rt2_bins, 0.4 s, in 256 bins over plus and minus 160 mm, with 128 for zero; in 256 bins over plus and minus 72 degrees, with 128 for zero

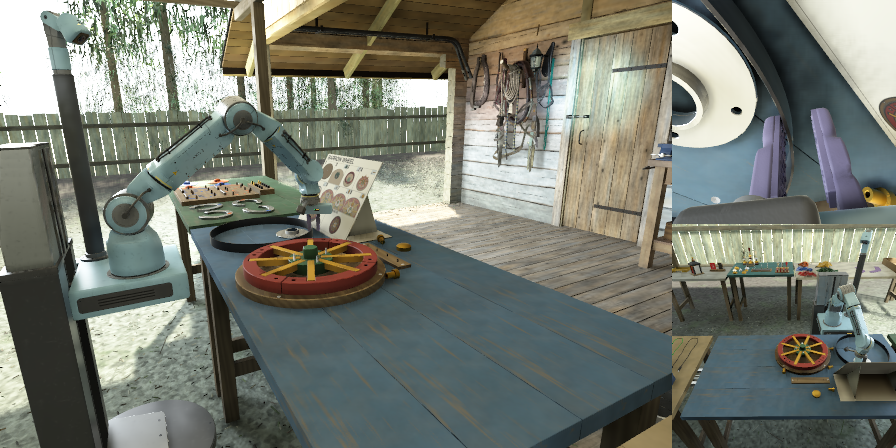R 625 34 33, 0 0 -100, 87 -49 0, 19. Base. Camera 94 -1268 413, 42 87 -25, 90 -44 -3

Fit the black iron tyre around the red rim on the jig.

0 129 128 124 128 128 128 255 128 128 128
